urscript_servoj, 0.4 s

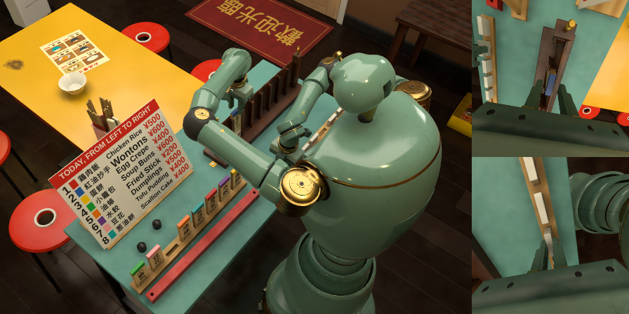R joints 83 6 -100 117 -142 106 -20, 292 28 854, 0 0 -100, -99 -16 0, 11. L joints 109 18 -98 85 132 -104 19, 520 57 998, 0 0 -100, 99 17 0, 31. Torso joints 296. Base. Camera -263 747 2119, 45 -39 -80, -66 -75 1
servoj([1.4568, 0.1109, -1.7402, 2.0444, -2.4820, 1.8434, -0.3533]) # right
rq_move(230) # right
servoj([1.9006, 0.3075, -1.7141, 1.4896, 2.3043, -1.8073, 0.3275]) # left
rq_move(184) # left
set_torso([0.296])
set_base([0.000, 0.000, 0.0000])

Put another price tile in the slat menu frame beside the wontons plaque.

servoj([1.5065, 0.1446, -1.6814, 2.0969, -2.4353, 1.8940, -0.3766]) # right
rq_move(255) # right
servoj([1.9852, 0.4918, -1.7232, 1.7782, 2.3526, -1.8123, 0.4265]) # left
